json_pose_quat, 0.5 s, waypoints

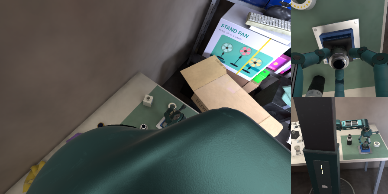R 186 -315 80, 0 0 -100, -88 48 0, 41, tips 0 -29 152, 25 14 152, -25 14 152. Base. Camera 81 -39 915, 37 -28 -89, -61 -79 0
{"arm": {"position": [0.186, -0.315, 0.080], "rotation": [0.001, 0.511, -0.859, -0.002], "gripper": 0.041, "thumb": [0.000, -0.029, 0.152], "index": [0.025, 0.014, 0.152], "middle": [-0.025, 0.014, 0.152]}, "base": [0.000, 0.000, 0.000]}

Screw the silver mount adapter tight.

{"arm": {"position": [0.187, -0.317, 0.081], "rotation": [-0.001, 0.868, -0.497, 0.002], "gripper": 0.034, "thumb": [0.000, -0.025, 0.153], "index": [0.022, 0.013, 0.153], "middle": [-0.021, 0.012, 0.153]}}
